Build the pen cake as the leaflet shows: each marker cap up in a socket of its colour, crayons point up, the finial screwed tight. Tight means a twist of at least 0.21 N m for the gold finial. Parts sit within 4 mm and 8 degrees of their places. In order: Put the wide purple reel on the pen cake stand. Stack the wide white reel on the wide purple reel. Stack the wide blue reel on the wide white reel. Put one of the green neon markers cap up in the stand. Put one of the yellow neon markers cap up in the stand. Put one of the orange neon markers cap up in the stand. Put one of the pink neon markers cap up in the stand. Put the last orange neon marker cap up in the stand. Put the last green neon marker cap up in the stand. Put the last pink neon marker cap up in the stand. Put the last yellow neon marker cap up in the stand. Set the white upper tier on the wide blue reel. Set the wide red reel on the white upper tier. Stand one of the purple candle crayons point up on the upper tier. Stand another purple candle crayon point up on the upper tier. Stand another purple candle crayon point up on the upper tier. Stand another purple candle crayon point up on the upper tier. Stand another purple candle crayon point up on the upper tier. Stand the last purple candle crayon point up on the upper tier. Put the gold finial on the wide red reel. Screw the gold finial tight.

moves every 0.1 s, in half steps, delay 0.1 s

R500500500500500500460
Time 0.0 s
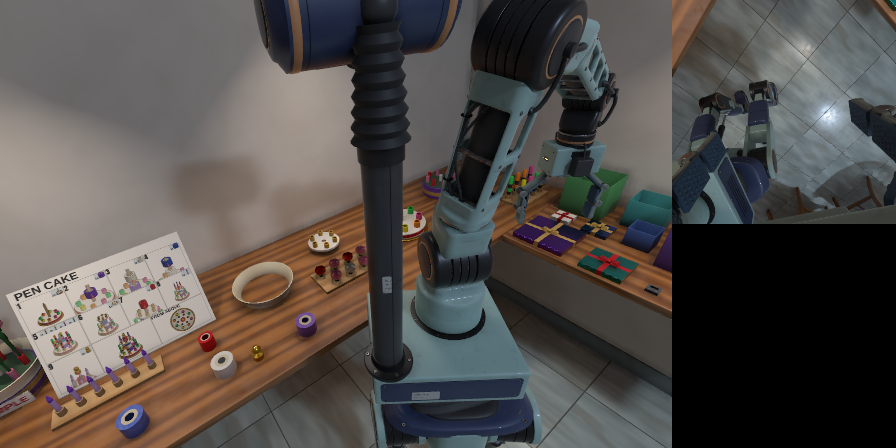C532 R612615415499600500600501498138e552514358

R487504509502496501460
R466512521503490503460
R444520533503482505460
R428526545504476507460
R417530552506472508468
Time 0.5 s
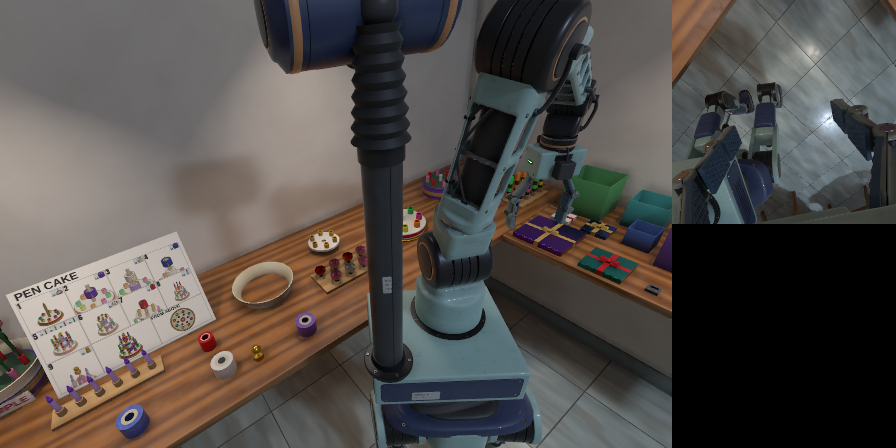C532 R600619421496600502599504511093e552514357

R415530553508472509500
R413530553508472509500
R413530553508472509500
R415530553508472509500
R415530553508472509500
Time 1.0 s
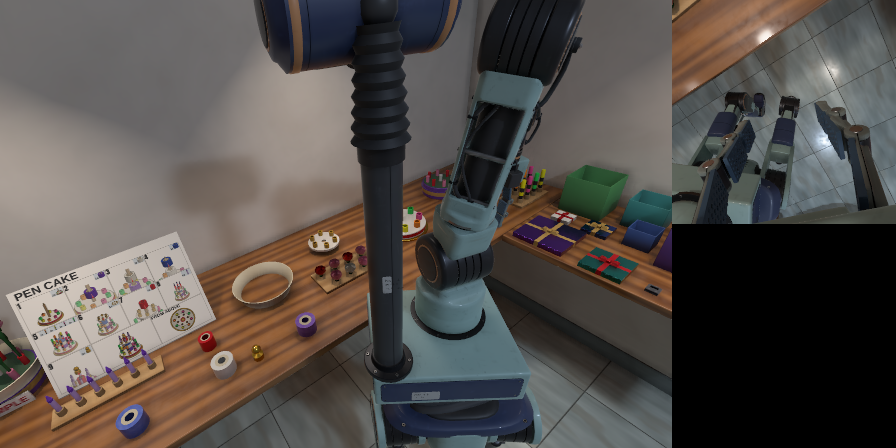C532 R576627436487599506592510538076e553514363

R414530549507472511500
R412530548509472511500
R411530546510472509500
R408532541508470509500
R407532532507470511500
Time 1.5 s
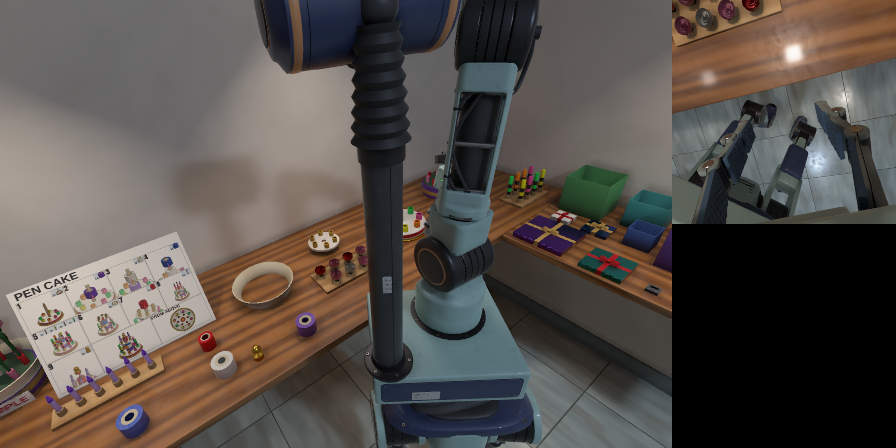C532 R552636448478597507578513562076e547513378

R404534527509468511500
R404532519509468511500
R402534512509468511500
R403534504509468511500
R402534493509468511500
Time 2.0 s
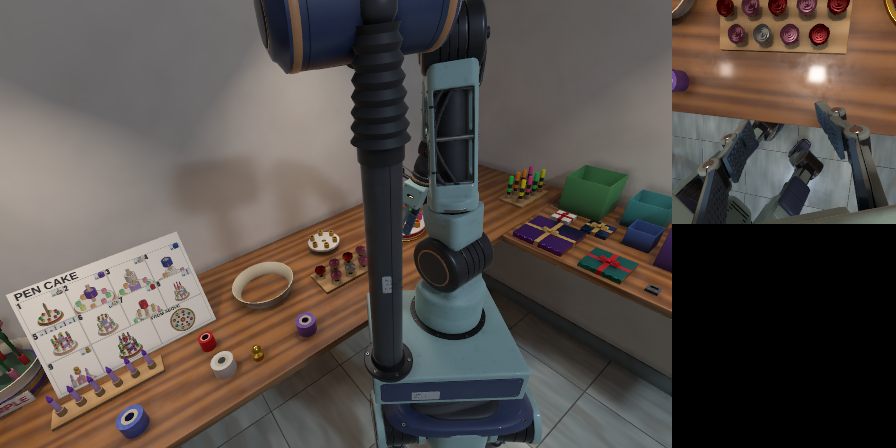C532 R525646452467594505554514583076e537514391

R402536485509466511500
R405534477507468511500e463510526
R407532468507470511500e464510521
R408532459510468509500
R414530453508470509500
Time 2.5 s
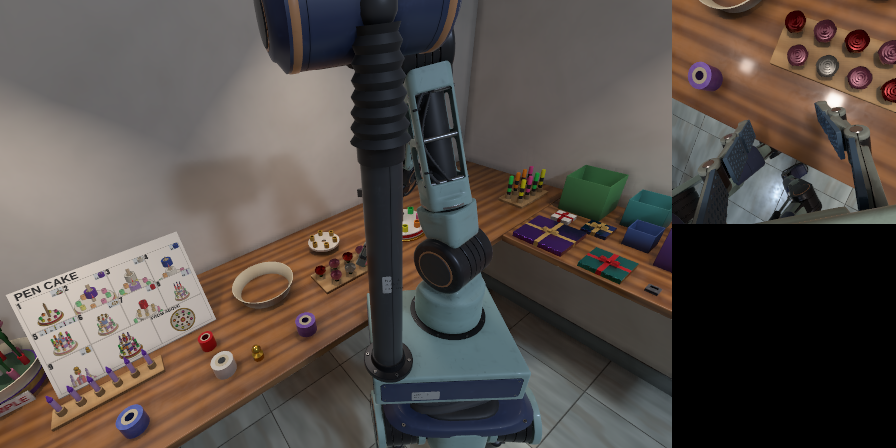C532 R499655445459591500525511596076e528517397

R414530447507472511500
R415530443507472511500
R419530444506472508500
R419530444506472508500
R416530441507470511500e449520516
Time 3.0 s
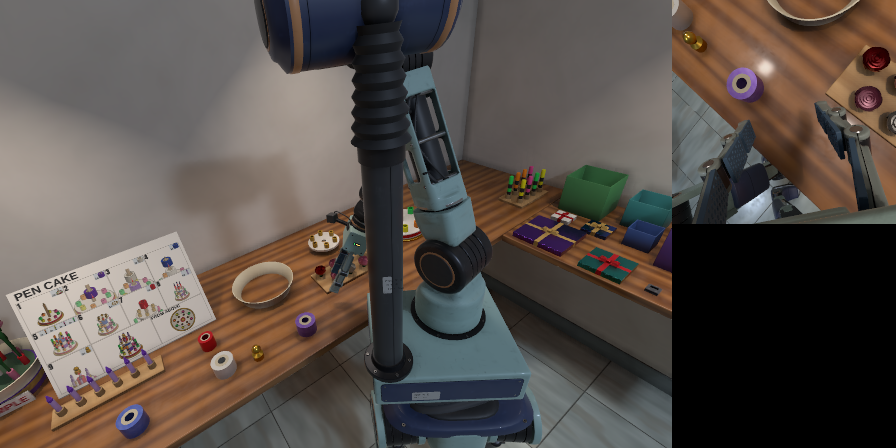C532 R476664429453588494498506600076e519521402

R419530444507472511500
R420532446505474510500
R434534455504478507500
R458538473503486505500
R481528488503492503500
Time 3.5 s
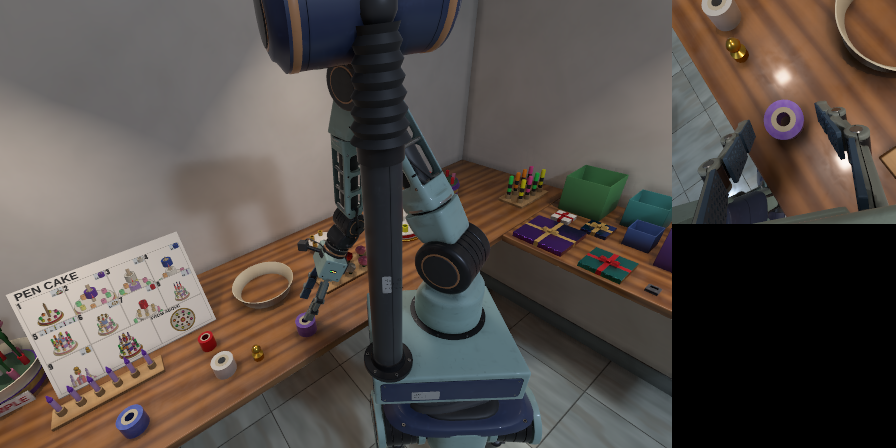C532 R458673416449585487477501597076e504528406

R492510498
hold
R500500500
hold
hold
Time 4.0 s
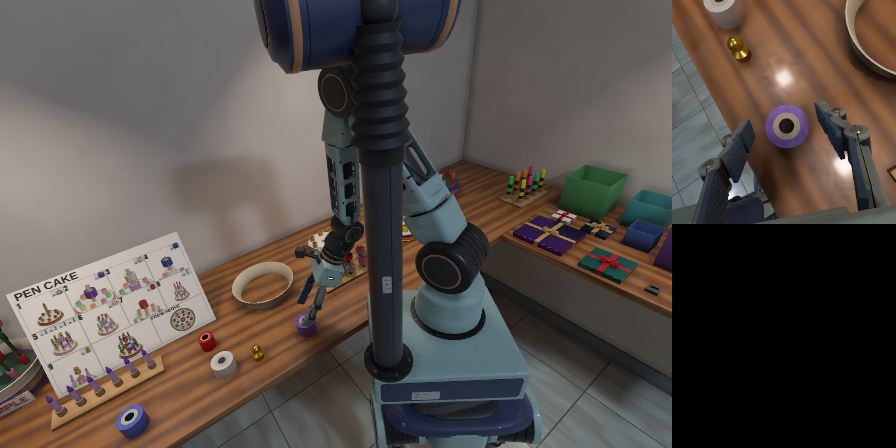C532 R457675416449585487475500597076e502529407

R500508500
R500522500
R498536499498500501500
R499546498e446542513
R500542500e435544493
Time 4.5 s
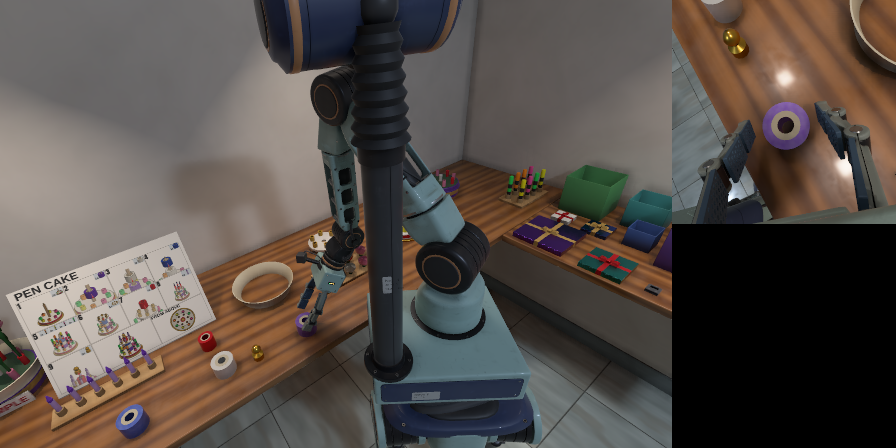C532 R457682416448584486475501597076e494536410

R498532499e441536482
R500518500e462522486
R502506501500502500500
hold
R501500498500500500468
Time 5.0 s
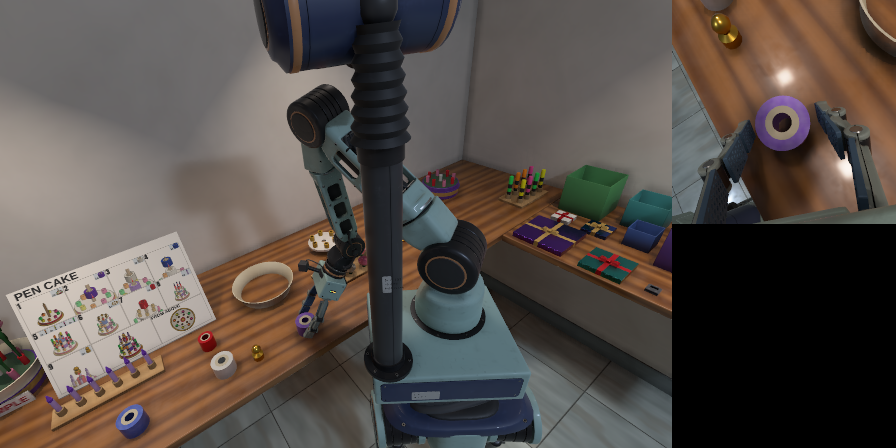C532 R457686416448584487476501597076e486541408

hold
hold
hold
hold
hold
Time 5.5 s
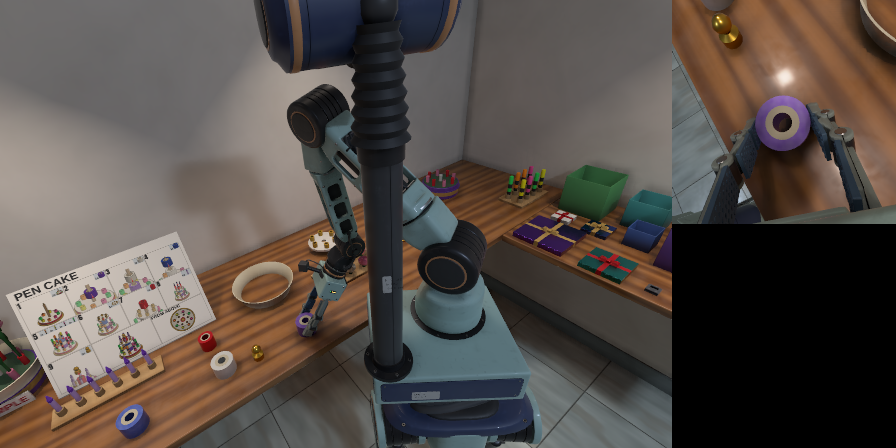C532 R457686415448584486476501597056e486541408

hold
hold
R501480509500502500500
R506458523500508500500
R518452551500518500500
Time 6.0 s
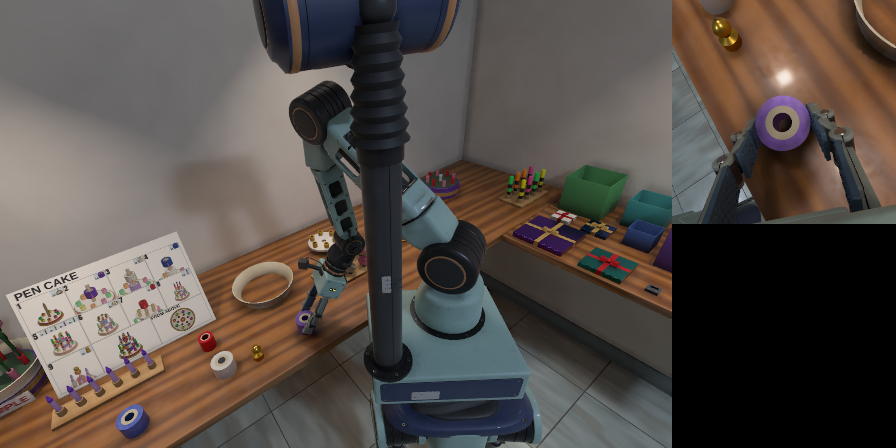C532 R457682418448584488478501598056e490537406

R528456580500526500500
R538458593500530500500
R547462592500530500500
R551464587500532500500
R557462588502532501500
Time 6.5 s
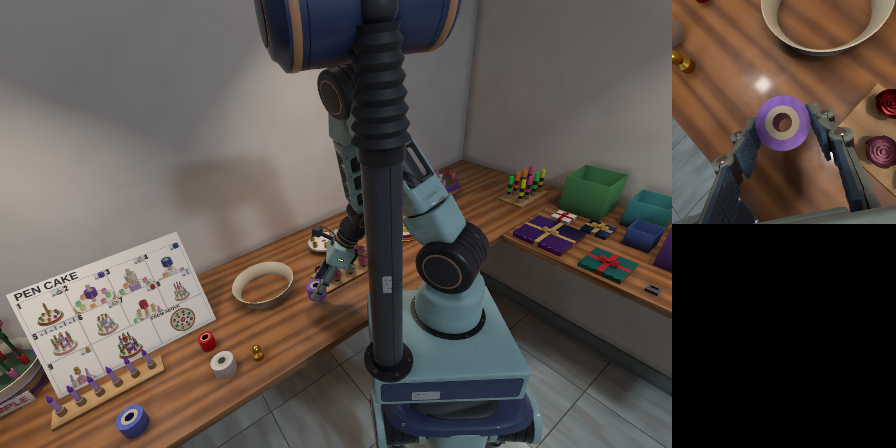C532 R468671441446584502506501600056e504529409

R558462585502532499500
R560462585501532498500
R560462583500532500500
R562462584500532500500
R562462584500532500500e520492496
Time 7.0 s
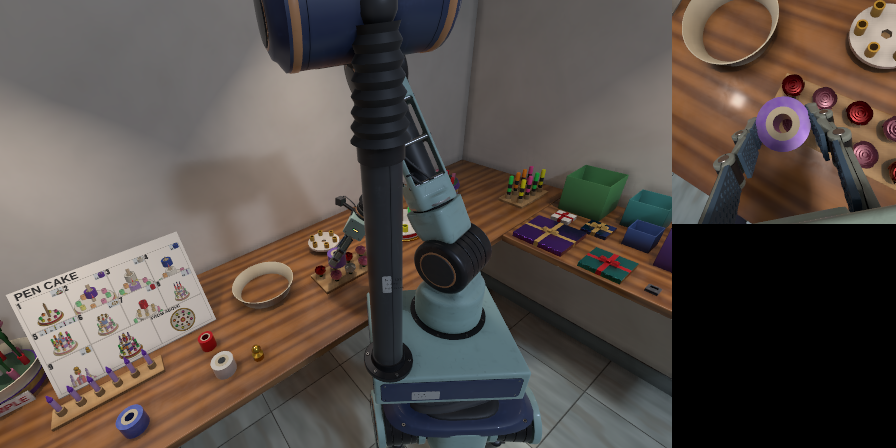C532 R485660465450584518535501594054e515524409

R563462582502532499500
R562464579502532499500
R565462582500532500500
R563462582500530500500
R565462582502532499500
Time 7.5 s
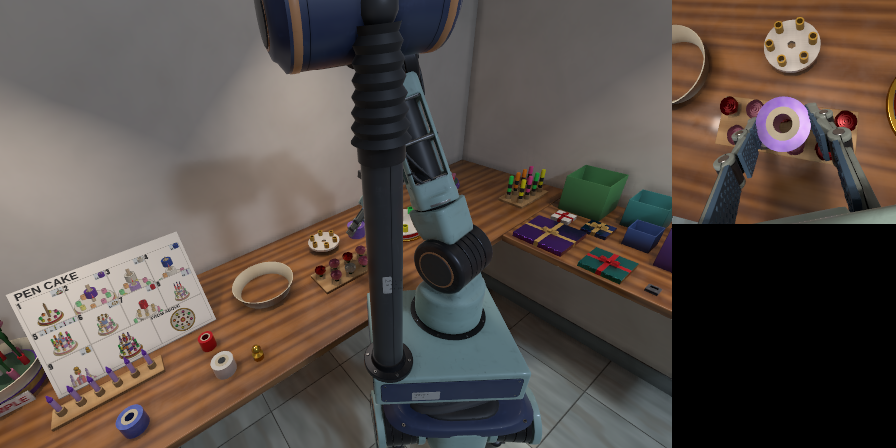C532 R502650487457585532561501579054e519523409

R565462582502534499500
R565462581502532501500e495508515
R567462583500532500500
R565462581500532500500
R565462581502532499500
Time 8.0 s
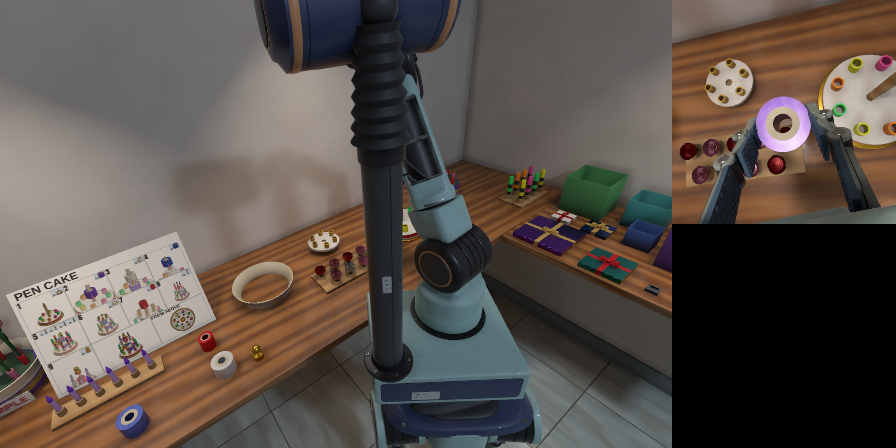C532 R520639510469585543582501557054e518526414

R565460581502532499500
R564462578502532499500e486524531
R567462581502532499500e484530539
R563464580502530501500e489534543
R563470576502530501500
